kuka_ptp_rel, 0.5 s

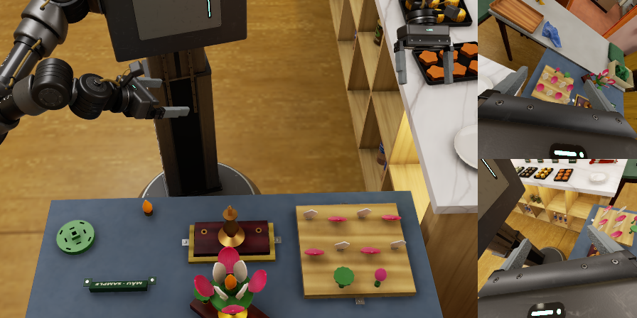R joints 67 41 -46 131 -65 27 -104, 352 -70 426, -30 80 -51, 93 37 3, 110. L joints 48 99 -34 124 -49 -4 -55, 490 502 462, 78 -16 -61, -4 -98 21, 110. Torso joints 866. Base. Camera 1326 -139 1382, -61 14 -78, 25 97 -2

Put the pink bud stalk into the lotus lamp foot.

R: PTP_REL {A1 0.05, A2 0.10, A3 0.13, A4 0.17, A5 0.05, A6 0.09, A7 0.18}
L: PTP_REL {A1 12.60, A2 -21.34, A3 -25.03, A4 -21.58, A5 3.73, A6 -0.22, A7 -15.39}
